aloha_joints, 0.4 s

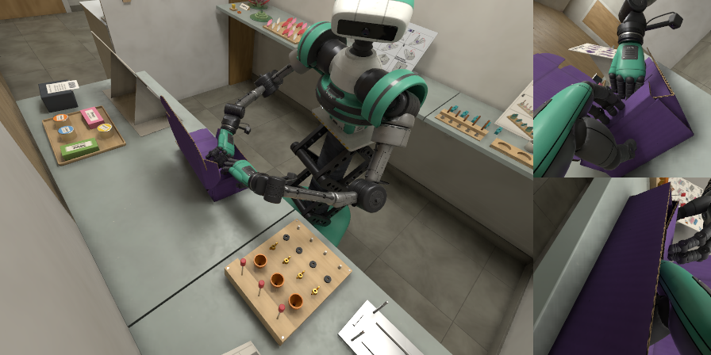R joints 35 32 -42 103 47 -44 -64, 561 -42 834, 72 2 -69, -1 100 1, 60, tips 14 -4 124, 15 99 125, 6 43 74, -10 40 66, -22 39 59. L joints 32 28 -16 93 88 -71 -68, 527 97 882, 22 -43 -88, -10 88 -46, 47, tips 15 -26 123, 21 -89 125, 3 -88 125, -12 -80 121, -27 -82 110. Torso joints 236. Base. Camera 779 671 1574, -37 -57 -73, -89 45 11
[0.554, 0.489, -0.286, 1.623, 1.534, -1.244, -1.187, 0.49, 0.015, -0.026, 0.123, 0.021, -0.089, 0.125, 0.003, -0.088, 0.125, -0.012, -0.080, 0.121, -0.027, -0.082, 0.110, 0.614, 0.565, -0.741, 1.801, 0.821, -0.776, -1.126, 0.62, 0.014, -0.004, 0.124, 0.015, 0.099, 0.125, 0.006, 0.043, 0.074, -0.010, 0.040, 0.066, -0.022, 0.039, 0.059, 0.236, 0.000, 0.000, 0.000]

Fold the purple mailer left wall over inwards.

[0.540, 0.479, -0.273, 1.593, 1.553, -1.236, -1.222, 0.34, 0.015, -0.027, 0.124, 0.021, -0.084, 0.126, 0.004, -0.082, 0.125, -0.012, -0.079, 0.121, -0.027, -0.082, 0.110, 0.607, 0.565, -0.743, 1.763, 0.877, -0.741, -1.161, 0.46, 0.037, 0.004, 0.124, 0.015, 0.098, 0.125, 0.006, 0.043, 0.074, -0.010, 0.040, 0.065, -0.021, 0.039, 0.059, 0.235, 0.000, 0.000, 0.000]
